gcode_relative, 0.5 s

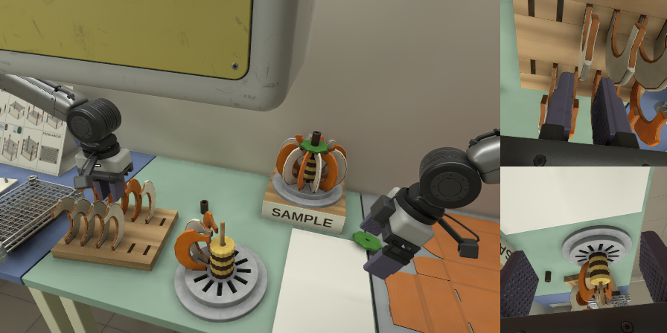R 181 -312 196, 0 34 -94, -100 0 0, 94. L 202 247 167, 0 0 -100, -13 99 0, 20. Base. Camera -245 -170 577, 84 19 -52, 25 -97 6

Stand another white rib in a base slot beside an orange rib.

T2 G91 G1 X0.2 Y-0.2 Z-42.4 A0.0 B0.0 C0.2 S20.2
